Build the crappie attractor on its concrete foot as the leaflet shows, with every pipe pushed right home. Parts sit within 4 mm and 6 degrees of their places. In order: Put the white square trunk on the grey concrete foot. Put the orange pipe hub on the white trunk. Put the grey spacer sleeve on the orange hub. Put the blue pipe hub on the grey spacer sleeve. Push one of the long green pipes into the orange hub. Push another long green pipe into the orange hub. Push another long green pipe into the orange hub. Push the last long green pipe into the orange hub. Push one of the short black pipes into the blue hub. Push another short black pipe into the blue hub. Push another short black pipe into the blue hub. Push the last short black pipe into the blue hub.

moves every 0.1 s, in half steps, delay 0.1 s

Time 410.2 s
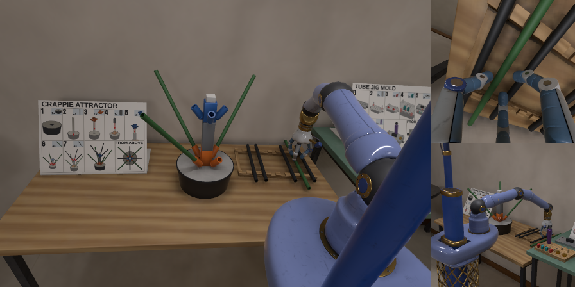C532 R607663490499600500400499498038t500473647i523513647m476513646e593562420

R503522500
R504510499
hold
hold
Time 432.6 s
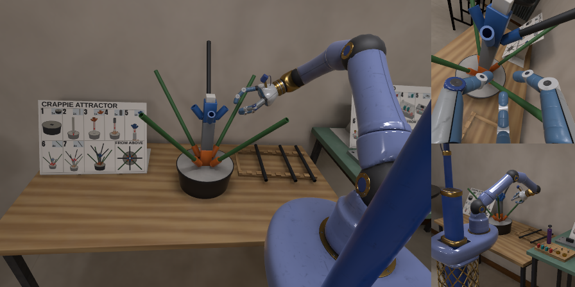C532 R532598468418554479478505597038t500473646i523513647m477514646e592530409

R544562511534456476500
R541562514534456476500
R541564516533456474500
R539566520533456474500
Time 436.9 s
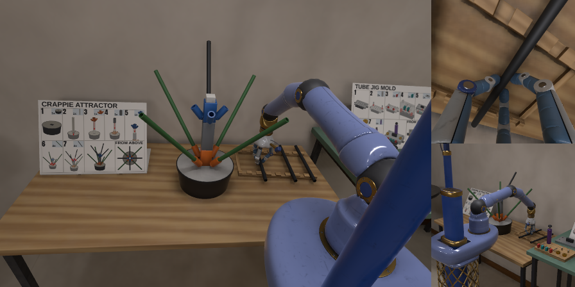C532 R564668486500600500400500498021t500486647i517512647m483512648e574560419

hold
R500480500
R500456500
R498424497498502501500
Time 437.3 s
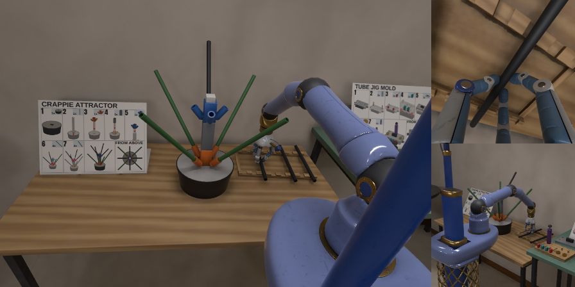C532 R564664486500600500400500498021t500485647i517511647m483510647e574556418

R494402492497506502500
R483384485495514504500
R473376475491520505500
R463378466486526508500
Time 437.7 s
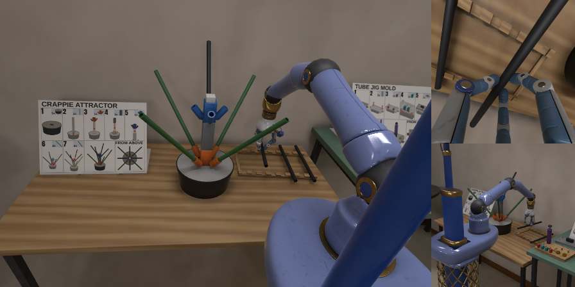C532 R561645484498600499400498504021t500485647i517511647m483510647e574545415

R456382460483530511500
R451384460481532512500
R447386458480532510500
R445388459481532512500
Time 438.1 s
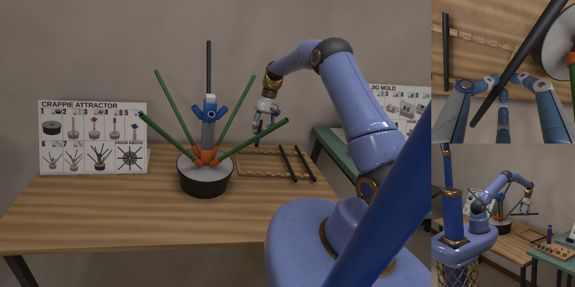C532 R552620476489599489404492526021t500485647i517511647m483510647e574530408

R442388459481532512500
R439388461483532514500e489464470
R435390462483532514500
R429394464484530515500
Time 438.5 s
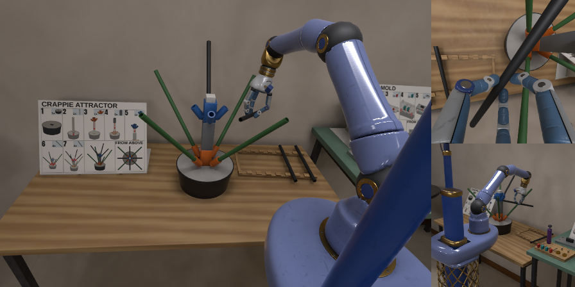C532 R538594466476595481415489551021t500485647i517511647m483510647e572519400

R426396467484530515500
R421400470485530517500
R413402474485530517500
R408406476488528517500
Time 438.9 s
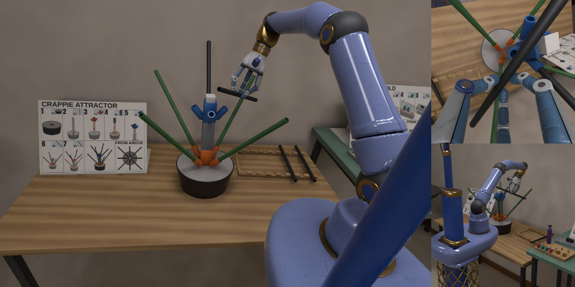C532 R521573460462590479429486570021t500485647i517511647m483510647e570515395

R406414480489526519500
R400418482488526520500
R395424483488524520500
R390434482488524520500
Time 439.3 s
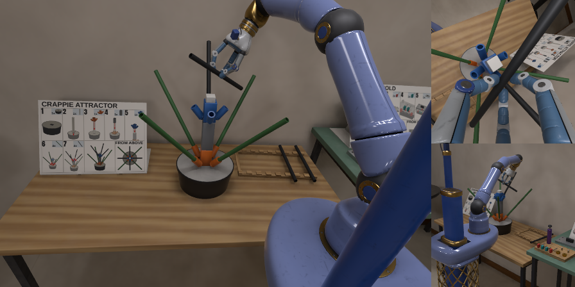C532 R503557456449584480443485581021t500485647i517511647m483510647e567515394

R384444481486524521500
R382460478479526522500
R380480477473526521500
R385502473468526517500
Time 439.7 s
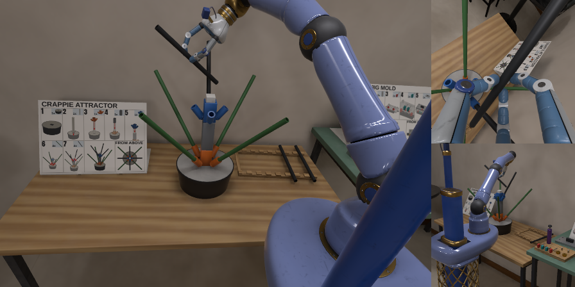C532 R476546451434572479463492592021t500485647i517511647m483510647e557521395

R399520472465524517500
R436536479470518513500
R472544487479512509500
R501542494
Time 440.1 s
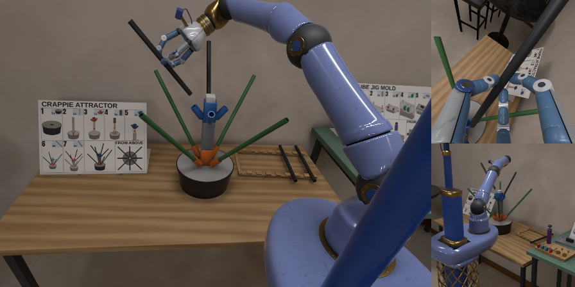C532 R461552446425561474475510596021t500485647i517511647m483510647e554523395

R514532499497502502500
R514518502
hold
hold
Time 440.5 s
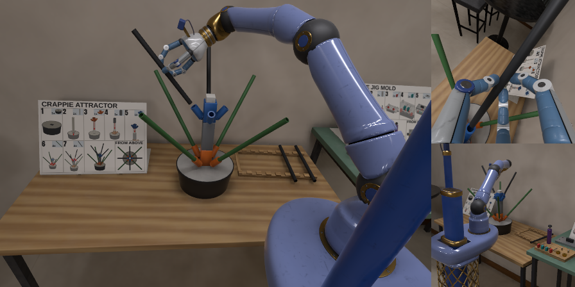C532 R462557446424560474476511596021t500485647i517511647m483510647e556520394

hold
R506502501
R508506501
R511510501
R511512501
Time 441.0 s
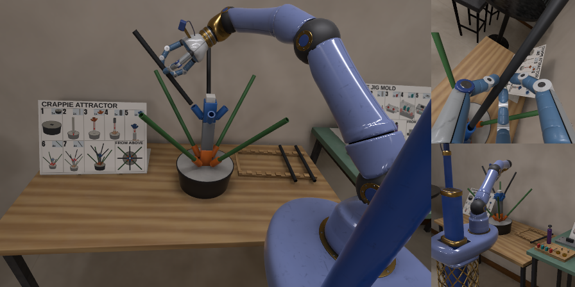C532 R464558446424560474476511596021t500485647i517511647m483510647e557520394

R511512501
R511512501
R514518499
R518524501502500499500
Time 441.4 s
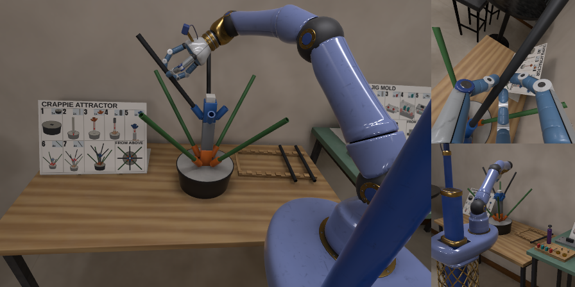C532 R466561446424560474476511596021t500485647i517511647m483510647e559519394

R521528501
R523530500
R520524500e503494498
R516518500500498500500
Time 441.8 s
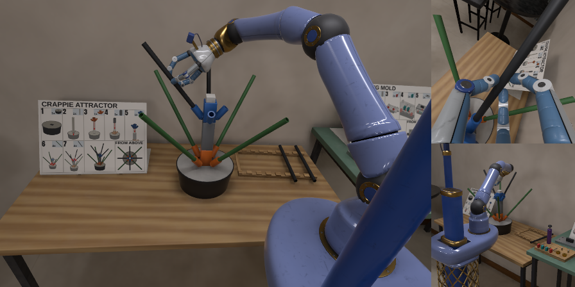C532 R470566446424560475476510596021t500485647i517511647m483510647e561517394

R507512499
R503510500
hold
hold
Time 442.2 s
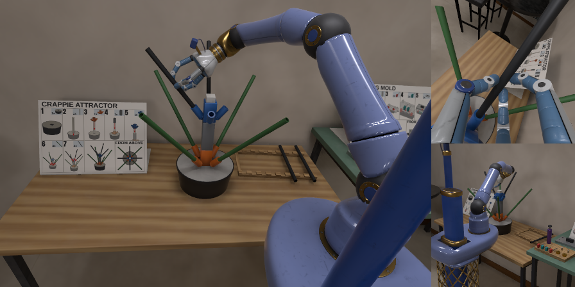C532 R472569446424560474475510596021t500485647i517511647m483510647e561517394

hold
R498502501t500501500i500499500m500499500
R496504501t500501500i499500500m501500500
Rt500499500i501500500m499500500
Rt500499499i501500500m498500500
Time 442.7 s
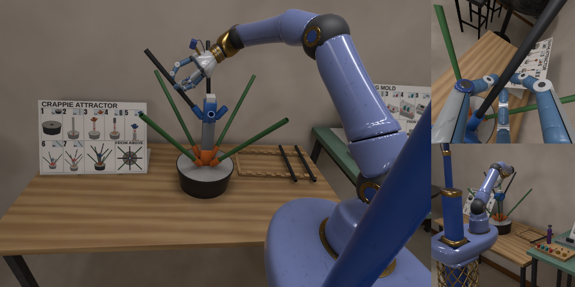C532 R471570446425560474475511596023t500483647i517512648m483511647e560518394

Rt500498499i502500499m497501500
Rt500498499i503501499m496501500
Rt500490499i507503499m492504499
Rt500492500m495502500
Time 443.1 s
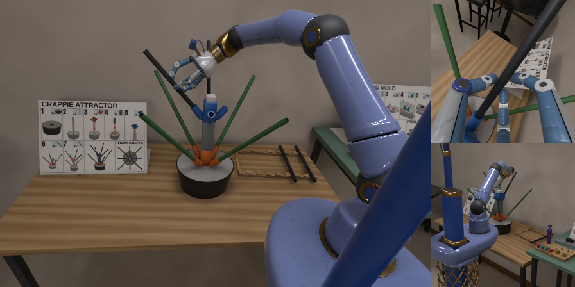C532 R471570447425560474475511596028t500480646i519512647m480512647e560518394

Ri503501500m497501500
R506496501
R516486505
R534474511
